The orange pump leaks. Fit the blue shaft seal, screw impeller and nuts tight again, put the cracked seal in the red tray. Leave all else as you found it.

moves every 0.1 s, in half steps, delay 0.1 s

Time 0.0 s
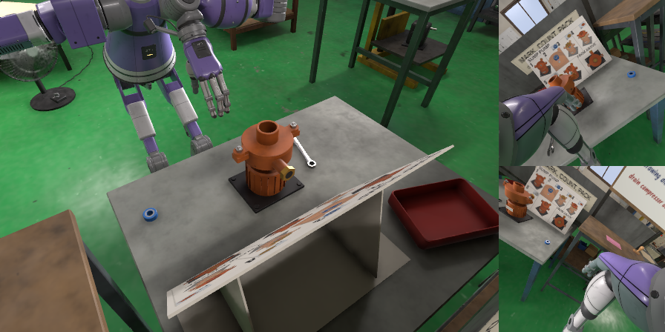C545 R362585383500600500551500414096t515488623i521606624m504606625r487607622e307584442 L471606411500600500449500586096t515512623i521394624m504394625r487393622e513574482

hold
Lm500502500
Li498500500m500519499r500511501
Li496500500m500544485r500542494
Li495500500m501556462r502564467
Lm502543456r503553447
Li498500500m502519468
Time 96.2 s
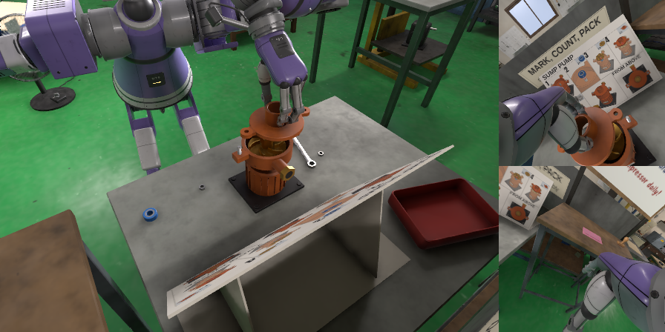C545 R357585342500600500536500407096t515488623i521606624m504606625r487607622e312585409 L513587373500600500446500584037t515481624i525429625m507428625r490457555e545557452

L604498519e520526559
L607500519e516526552
L604498519e511522545
L604500519e509522542
L606506520e506518534
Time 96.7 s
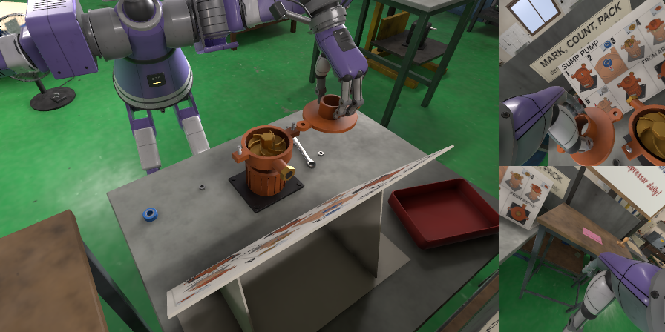C545 R357585342500600500536500407096t515488623i521606624m504606625r487607622e312585409 L541588378500600500446500584037t515481624i524429626m507428625r490457555e550564467

L592526518t504468490e506522530
L568556512e506528530
L541580506e504526524
L518594502
L503600501
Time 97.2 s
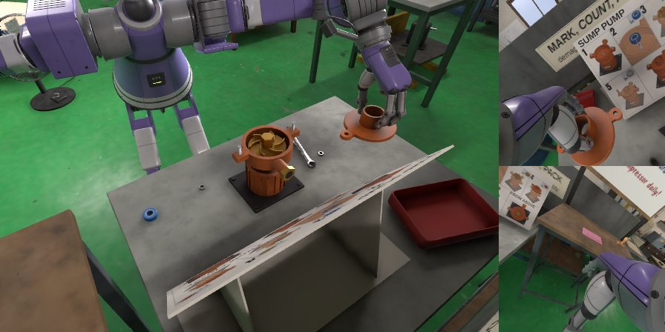C545 R357585342500600500536500407096t515488623i521606624m504606625r487607622e312585409 L563600381500600500446500584037t515481624i524429626m507428625r490457555e551570475

L497598499
L498582501
L498564501
L498544501
L498528501
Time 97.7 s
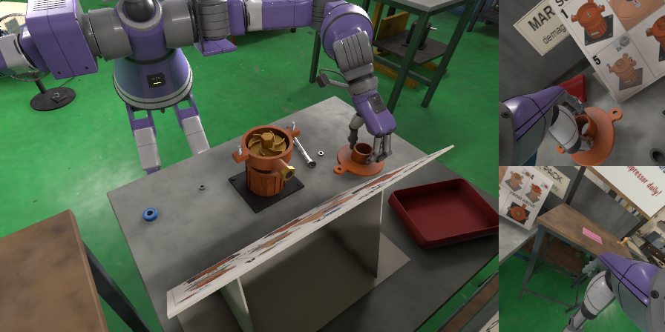C545 R357585342500600500536500407096t515488623i521606624m504606625r487607622e312585409 L563625381500600500446500584037t515481624i524429626m507428625r490457555e552577478

L498518501
L500512500
L500508500
L499502498
L498500501
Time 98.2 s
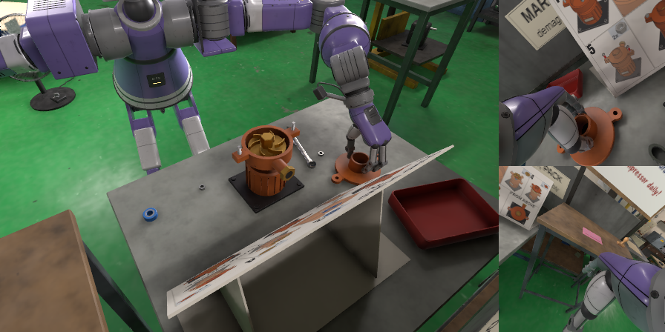C545 R357585342500600500536500407096t515488623i521606624m504606625r487607622e312585409 L563631382500600500446500584037t515481624i524429626m507428625r490457555e552579478

L498498501
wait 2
L500502500t502482496i499509498m499509497
Lt500498500i500501500m500501500
Lt500501500i500499500m500499500
Lt500501500i500498500m501498500
Lt500501500i500498500m500498500
Lt500502500i500497500m500497500
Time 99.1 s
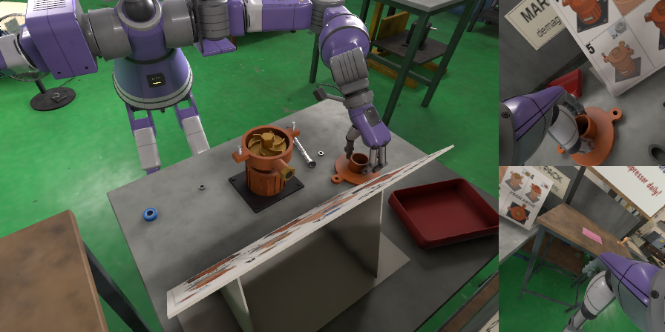C545 R357585342500600500536500407096t515488623i521606624m504606625r487607622e312585409 L563632381500600500446500584042t515484625i524426626m507426625r490457555e552579478

Lt500506500i500493500m500493500r500501503
Lt500509500i500490500m500490500r500501505
Lt500506500r500501505
Lr500501505
Lr500501505
Lr500501505
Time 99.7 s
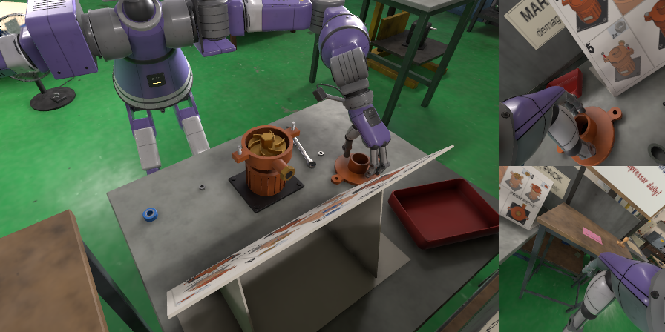C545 R357585342500600500536500407096t515488623i521606624m504606625r487607622e312585409 L563632381500600500446500584060t515491625i524416626m507415625r490458561e552579478

L500494500r500501503
L500480500
L498468501
L498458501e501486502
L500460500e500484500
